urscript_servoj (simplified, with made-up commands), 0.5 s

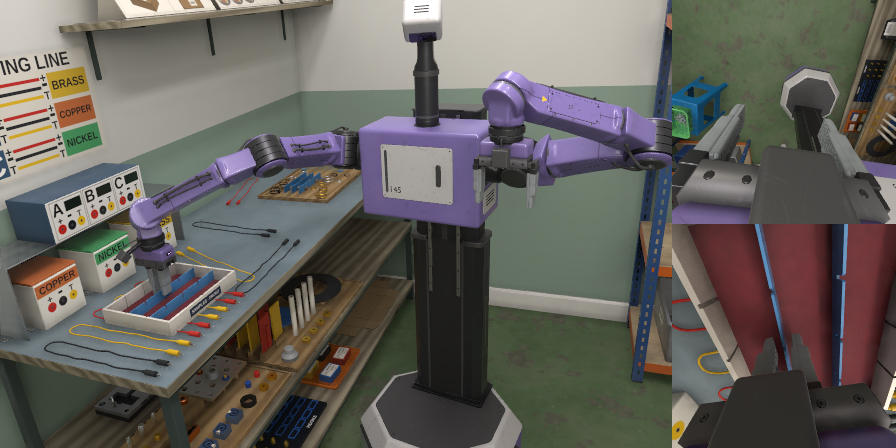R joints 104 7 -53 59 78 -79 141, 555 -546 37, 0 0 -100, -13 99 0, 20. L joints 152 77 66 129 0 -142 111, 318 281 302, 0 0 -100, 0 -100 0, 94. Torso joints 711. Base. Camera 1418 585 714, -78 -51 -37, -52 85 -8
right: servoj([1.8199, 0.1236, -0.9323, 1.0239, 1.3584, -1.3857, 2.4676])
right: rq_move(199)
left: servoj([2.6535, 1.3472, 1.1585, 2.2595, -0.0035, -2.4747, 1.9373])
left: rq_move(0)
set_torso([0.711])
set_base([0.000, 0.000, 0.0000])

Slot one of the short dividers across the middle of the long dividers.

right: servoj([2.0159, -0.0109, -0.9812, 1.3698, 1.3469, -1.3648, 2.3092])
left: servoj([2.6539, 1.3479, 1.1584, 2.2598, -0.0028, -2.4756, 1.9378])
set_base([0.000, 0.000, -0.0001])
